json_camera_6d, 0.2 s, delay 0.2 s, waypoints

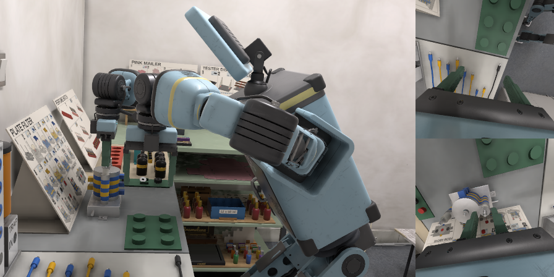R -286 61 1185, -9 98 20, 14 21 -97, 31. L -135 94 966, -9 98 20, 99 6 15, 88. Base. Camera 484, 9 -98 -20
{"right": {"position": [-0.286, 0.061, 1.185], "rotation": [0.986, 0.056, 0.159, 0.144, 0.212, -0.967], "gripper": 0.031}, "left": {"position": [-0.135, 0.094, 0.966], "rotation": [-0.139, -0.209, 0.968, 0.986, 0.057, 0.154], "gripper": 0.088}, "base": [0.000, 0.000, 0.000]}

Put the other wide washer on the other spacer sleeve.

{"right": {"position": [-0.277, 0.040, 1.219], "rotation": [0.986, 0.056, 0.157, 0.142, 0.213, -0.967], "gripper": 0.031}, "left": {"position": [-0.135, 0.095, 0.966], "rotation": [-0.142, -0.214, 0.967, 0.986, 0.054, 0.157], "gripper": 0.088}, "base": [0.000, 0.000, 0.000]}
